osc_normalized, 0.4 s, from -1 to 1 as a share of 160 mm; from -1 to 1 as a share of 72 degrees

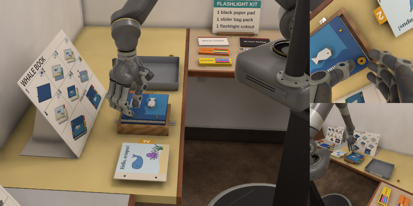R 348 439 98, 0 -1 -100, -22 98 -1, 27, tips 0 -26 176, 30 24 178, 0 24 178, -30 25 178. Base. Camera -636 1039 804, 69 -50 -52, -59 -81 -1

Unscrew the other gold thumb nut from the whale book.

[0.000, 0.007, -0.070, 0.000, 0.000, 0.000, 0.64, 0.000, 0.000, 0.000, 0.000, 0.000, 0.000, 0.000, 0.000, 0.000, 0.000, 0.000, 0.000, 0.000, 0.000, 0.000]
